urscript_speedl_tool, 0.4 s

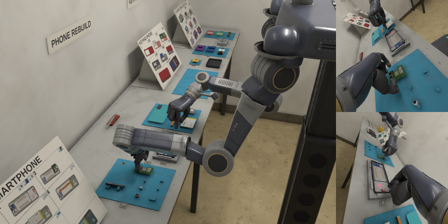R 54 785 1259, -26 93 -27, -65 -37 -66, 0, tips 21 44 80, 18 46 124, 6 43 74, -10 41 66, -22 39 60. L -74 811 1020, 1 100 3, -27 4 -96, 24, tips 17 -20 106, 17 -74 108, 7 -44 74, -10 -40 66, -21 -39 60. Base. Camera 849, 1 49 87, 100 -2 0

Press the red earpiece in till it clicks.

speedl(in_tool([0.001, -0.002, 0.004, 0.00, 0.00, 0.00]), a=5) # right
rq_move(255) # right
set_thumb([0.000, 0.000, 0.000]) # right
set_index([0.000, 0.000, 0.000]) # right
set_middle([0.000, 0.000, 0.000]) # right
set_ring([0.000, 0.000, 0.000]) # right
set_little([0.000, 0.000, 0.000]) # right
speedl(in_tool([0.000, 0.000, 0.000, 0.00, 0.00, 0.00]), a=5) # left
rq_move(190) # left
set_thumb([0.000, 0.000, 0.000]) # left
set_index([0.000, 0.000, 0.000]) # left
set_middle([0.000, 0.000, 0.000]) # left
set_ring([0.000, 0.000, 0.000]) # left
set_little([0.000, 0.000, 0.000]) # left
set_base([0.000, 0.000, 0.000])
